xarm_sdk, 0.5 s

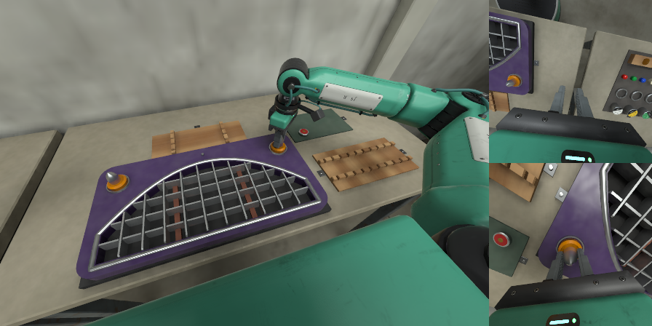R 515 -261 931, 0 1 -100, -67 74 1, 27. L 413 484 1107, 0 0 -100, -1 100 0, 22. Base. Head -17 50. Camera 126 -21 1344, 61 -19 -77, -29 -96 0
right.set_servo_cartesian([515.1, -261.1, 931.0, 179.5, 0.2, -138.1])
right.set_gripper_position(211)
left.set_servo_cartesian([412.7, 483.7, 1106.9, 180.0, 0.2, -179.7])
left.set_gripper_position(173)
base.move(0.0, 0.0, 0.0)
head.move(-17.0, 50.1)

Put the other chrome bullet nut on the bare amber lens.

right.set_servo_cartesian([516.4, -262.5, 929.8, 179.4, 0.1, -167.2])
right.set_gripper_position(135)
left.set_servo_cartesian([413.1, 483.2, 1107.1, 180.0, 0.2, -179.7])
base.move(0.1, 0.0, 0.0)
